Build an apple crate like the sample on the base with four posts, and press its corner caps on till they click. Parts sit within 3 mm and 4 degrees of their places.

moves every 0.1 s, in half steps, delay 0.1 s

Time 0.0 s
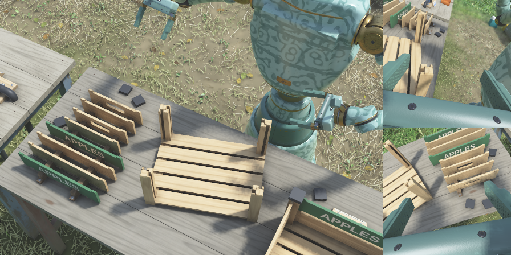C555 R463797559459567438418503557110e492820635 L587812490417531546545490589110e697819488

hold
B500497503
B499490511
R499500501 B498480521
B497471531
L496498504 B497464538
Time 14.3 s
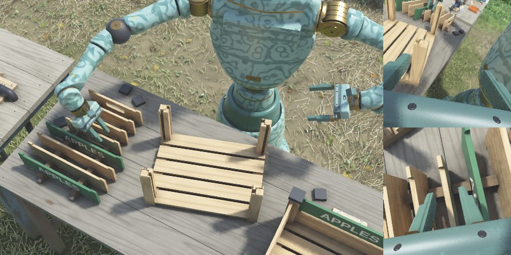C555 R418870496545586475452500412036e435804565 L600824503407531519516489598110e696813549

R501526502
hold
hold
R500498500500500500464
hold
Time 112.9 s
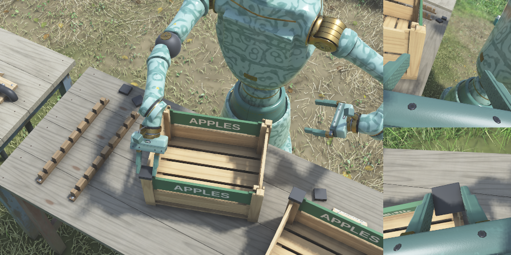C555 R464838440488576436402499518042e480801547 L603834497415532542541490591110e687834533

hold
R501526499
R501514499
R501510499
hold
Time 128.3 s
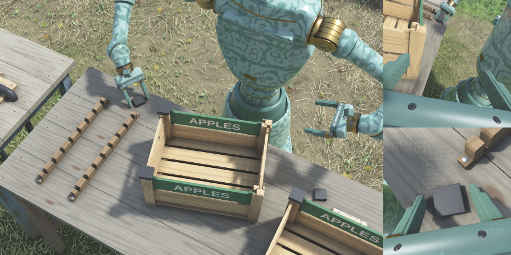C555 R444887552534576445415500448047e440809642 L603834496415532542540490591110e687834533

R500500500500500500460
R500500500500500500490
R500484500500500500490
R500458500500498500490
R517438492500494500500
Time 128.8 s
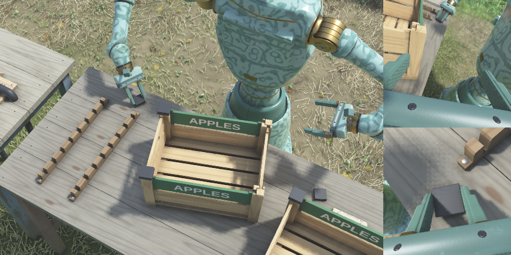C555 R444885552534576445415500448042e440809643 L603834496415532542540489591110e687834533

R546430476500488500500
R566432462500484500500
R577438457500486500500
R580444457500486500500e488498464
R582446455500484500500e486494453
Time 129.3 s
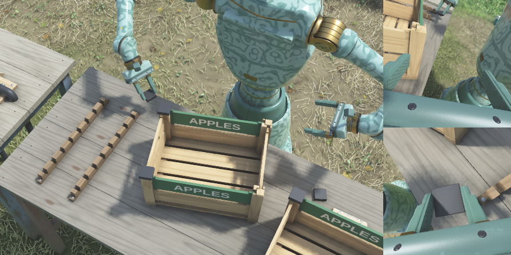C555 R460867543539577450421500438042e440806642 L603834496415532542540489591110e687834533

R583448454500482500500e486498442
R583450454500480500500
R583448454499478499500
R582446455499478499500
R585446455499480499500
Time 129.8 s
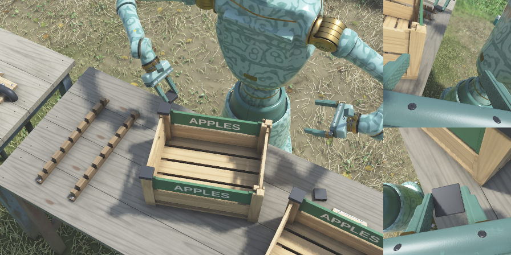C555 R483853531548577458434500425042e436806625 L603834497415532542540490591110e687834533

R585448455499478499500
R583450454500478500500e508482404
R585452455500478500500e515478403
R586456454499478499500e522480404
R586460454499478499500
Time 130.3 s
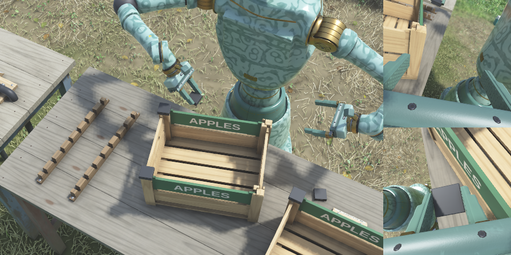C555 R506839518556577469452500412042e438802600 L603834496415532542540489591110e687834533

R587466453499480499500
R589468451499480499500
R592472451497482500500
R592476451497482500500
R592482451500484500500
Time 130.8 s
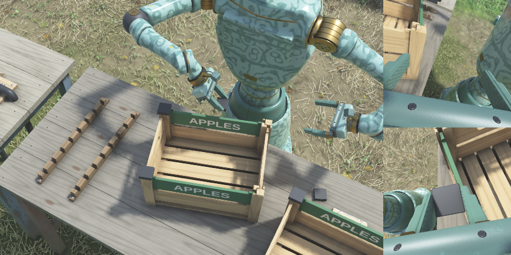C555 R531831505561577481470500405042e450798573 L603834496415532542540489591110e687834533

R592486448500486500500
R583490454499488499500
R565494463497490500500
R542496477
R516498490499500499500
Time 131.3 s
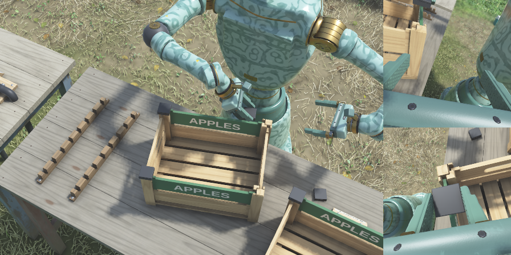C555 R554828493563577489482500402042e471795552 L603834496415532542541489591110e687834533

hold
hold
hold
R526504498
R550510494500498500500
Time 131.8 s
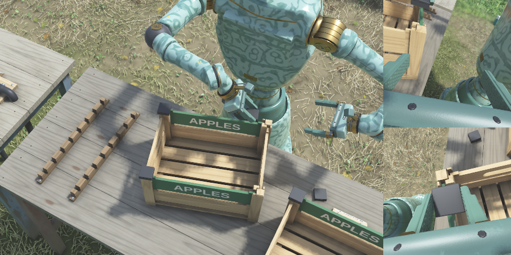C555 R555828492563576488482500402042e471795552 L603834496415532542540489591110e687834533

R560522493
R558530494
R537530495
R514528500
R501526501
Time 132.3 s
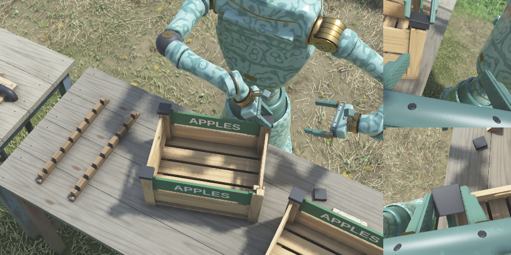C555 R568835490563577489483500402042e481798546 L603834496415532542540489591110e687834533

R497526503
R499526501
R500528500
R500530500
R500526500
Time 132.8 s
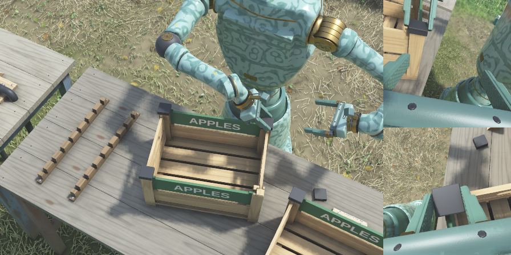C555 R568838491565575488482499402042e480802547 L603834497415532542540490591110e687834533

R500514500
R500502500
R500500500
hold
R500498500
hold
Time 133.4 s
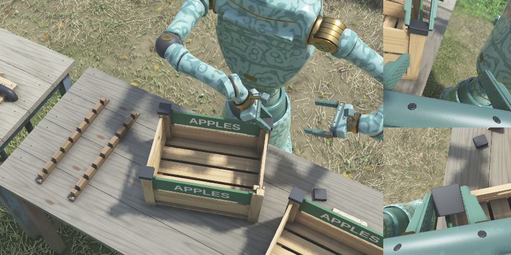C555 R568838491564576488483500402042e480801547 L603834497415532542540490591110e687834533

R500498500501500501509
hold
R500496500
R500490500500500500509
R500486500500500500509
